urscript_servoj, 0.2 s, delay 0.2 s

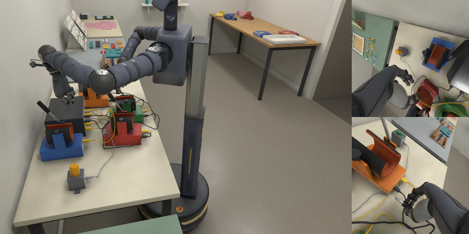R joints 81 37 -114 119 -126 83 -24, 422 -143 917, -4 32 -95, 46 -84 -30, 10, tips 16 34 124, 23 59 125, 6 59 125, -10 43 56, -22 42 51. L joints 88 70 -79 96 -81 112 -64, 441 371 1133, -24 -63 -74, 14 -78 61, 29, tips 15 -25 124, 23 -68 126, 6 -69 125, -10 -40 66, -22 -39 59. Torso joints 799. Base. Camera -219 1379 1711, 13 -84 -52, -98 -18 4
servoj([1.4203, 0.6492, -1.9859, 2.0849, -2.1998, 1.4553, -0.4254]) # right
rq_move(229) # right
set_thumb([0.016, 0.034, 0.124]) # right
set_index([0.023, 0.059, 0.125]) # right
set_middle([0.006, 0.059, 0.125]) # right
set_ring([-0.010, 0.043, 0.056]) # right
set_little([-0.022, 0.042, 0.051]) # right
servoj([1.5305, 1.2178, -1.3773, 1.6705, -1.4099, 1.9594, -1.1175]) # left
rq_move(179) # left
set_thumb([0.015, -0.025, 0.124]) # left
set_index([0.023, -0.068, 0.126]) # left
set_middle([0.006, -0.069, 0.125]) # left
set_ring([-0.010, -0.040, 0.066]) # left
set_little([-0.022, -0.039, 0.059]) # left
set_torso([0.799])
set_base([0.000, 0.000, 0.0000])

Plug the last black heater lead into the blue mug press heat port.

servoj([1.4923, 0.5190, -1.9152, 1.9613, -2.0754, 1.5055, -0.4383]) # right
rq_move(255) # right
set_thumb([0.018, 0.056, 0.116]) # right
set_index([0.022, 0.049, 0.121]) # right
set_middle([0.005, 0.048, 0.120]) # right
set_ring([-0.010, 0.042, 0.056]) # right
set_little([-0.021, 0.042, 0.051]) # right
servoj([1.5316, 1.2176, -1.3767, 1.6699, -1.4090, 1.9609, -1.1176]) # left
rq_move(178) # left
set_thumb([0.014, -0.024, 0.124]) # left
set_index([0.023, -0.069, 0.126]) # left
set_little([-0.021, -0.039, 0.058]) # left
